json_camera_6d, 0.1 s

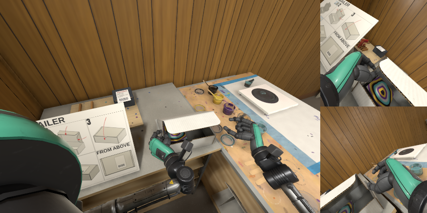R 284 72 572, -65 -26 72, 65 -69 33, 18, tips 15 23 124, 15 70 125, 6 43 74, -10 40 66, -22 39 60. L 11 111 593, 18 -36 92, 97 21 -11, 0, tips 15 -42 123, 16 -56 125, 7 -45 62, -10 -43 56, -22 -42 51. Base. Head 29 40. Camera 603, -2 -74 -67
{"right": {"position": [0.284, 0.072, 0.572], "rotation": [-0.404, -0.677, -0.615, 0.646, -0.687, 0.332], "gripper": 0.018, "thumb": [0.015, 0.023, 0.124], "index": [0.015, 0.070, 0.125], "middle": [0.006, 0.043, 0.074], "ring": [-0.010, 0.040, 0.066], "little": [-0.022, 0.039, 0.060]}, "left": {"position": [0.011, 0.111, 0.593], "rotation": [0.149, -0.910, -0.387, 0.972, 0.206, -0.112], "gripper": 0.000, "thumb": [0.015, -0.042, 0.123], "index": [0.016, -0.056, 0.125], "middle": [0.007, -0.045, 0.062], "ring": [-0.010, -0.043, 0.056], "little": [-0.022, -0.042, 0.051]}, "base": [0.000, 0.000, 0.000], "head": [0.504, 0.702]}

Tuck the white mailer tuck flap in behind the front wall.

{"right": {"position": [0.280, 0.077, 0.554], "rotation": [-0.509, -0.558, -0.656, 0.538, -0.801, 0.265], "gripper": 0.018, "thumb": [0.015, 0.023, 0.124], "index": [0.015, 0.069, 0.125], "middle": [0.006, 0.043, 0.074], "ring": [-0.010, 0.040, 0.065], "little": [-0.022, 0.039, 0.060]}, "left": {"position": [0.012, 0.111, 0.593], "rotation": [0.151, -0.911, -0.385, 0.971, 0.210, -0.115], "gripper": 0.000, "thumb": [0.014, -0.059, 0.116], "index": [0.020, -0.035, 0.115], "middle": [0.007, -0.045, 0.062], "ring": [-0.011, -0.042, 0.056], "little": [-0.022, -0.042, 0.051]}, "base": [0.000, 0.000, 0.000], "head": [0.504, 0.702]}
